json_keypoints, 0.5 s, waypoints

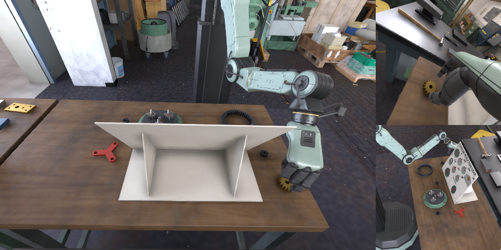R 692 209 58, 0 0 -100, 99 -11 0, 35, tips 20 18 148, 19 94 150, 8 52 89, -13 49 80. Base. Camera 1006 -88 511, -74 -5 -68, -9 99 4
{"arm": {"points": [692.6, 209.0, 177.6, 664.9, 212.0, 57.7, 719.9, 206.0, 57.6], "thumb": [19.6, 18.5, 148.4], "index": [19.3, 93.6, 150.3], "middle": [7.7, 52.3, 89.5], "ring": [-13.5, 48.6, 79.7]}, "base": [0.0, 0.0, 0.000]}

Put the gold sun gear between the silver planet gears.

{"arm": {"points": [690.7, 207.7, 143.1, 663.1, 211.0, 23.2, 718.0, 204.5, 23.1], "thumb": [19.5, 18.3, 148.4], "index": [19.2, 93.7, 150.3], "middle": [7.8, 52.4, 89.2], "ring": [-13.5, 48.6, 79.8]}}
